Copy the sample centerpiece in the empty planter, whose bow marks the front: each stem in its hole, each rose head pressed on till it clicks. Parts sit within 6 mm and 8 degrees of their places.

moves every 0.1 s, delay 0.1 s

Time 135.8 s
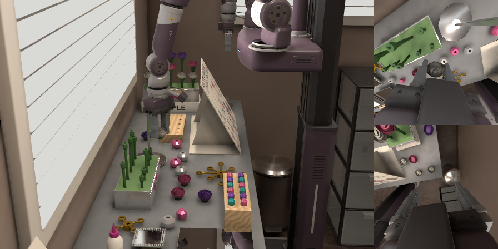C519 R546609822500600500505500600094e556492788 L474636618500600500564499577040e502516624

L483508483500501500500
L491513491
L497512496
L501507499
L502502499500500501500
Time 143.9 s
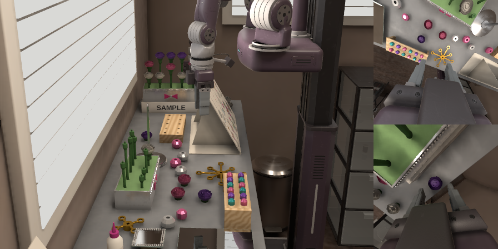C519 R503662826489598482416500554059e532550801 L511610601500600500479500598051e532488616

R497524493501499500500
R498522495
R499517496
R500508498
R500502499
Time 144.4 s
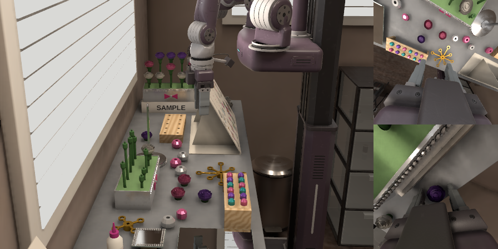C519 R502672823489598482415500553059e531560799 L510610601500600500479500598051e532488616

hold
R501499499500500500460
R501499499500500500460
R501499499500500500460
R501499499500500500490
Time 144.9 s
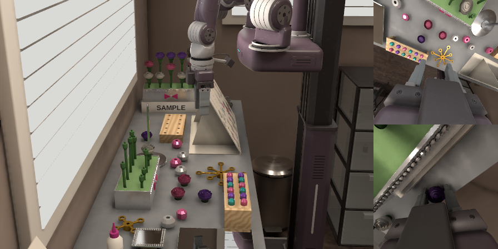C519 R502672823489598482415500553041e531560799 L511610601500600500479500598051e532488616

R501499499500500500490
R501499500500500501490
hold
hold
R501499499
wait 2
R500491499
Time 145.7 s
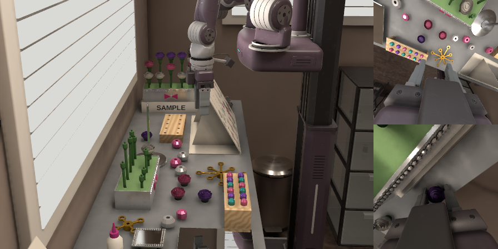C519 R502672823489598482415500553041e531560799 L511610601500600500479500598051e532488616

R500482499
R501471500
R501462499
R501452499
R501446499
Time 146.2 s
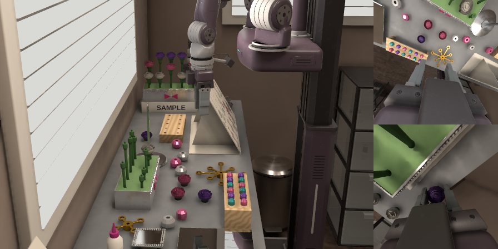C519 R502656823488598483416499554041e531543800 L511610601500600500479500598051e532488616

R501444499499500499500
R501444499
R501444499499502499500
R502445497499504499500
R503449493500509498500
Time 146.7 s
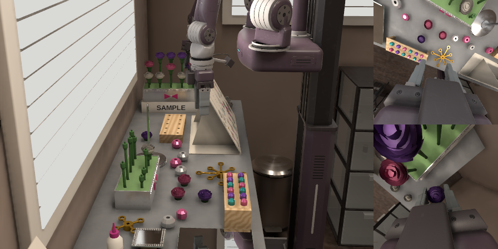C519 R502627823488598484417499556041e533518796 L511610601500600500479500598051e532488616

R504456489500513497500
R506468486500516497500
R506480485500518497500
R506486486500519497500
R506487487500519497500
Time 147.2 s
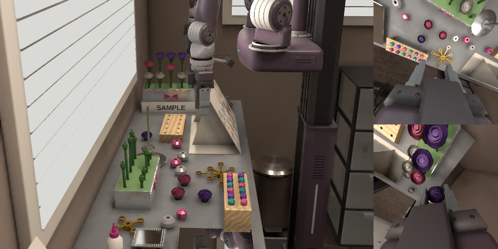C519 R505612817489599489438502578041e536502788 L511610601500600500479500598051e532488616

R506487486501519497500
R506487485501518496500
R507487486500518496500
R507487486500518497500
R507488486501518497500
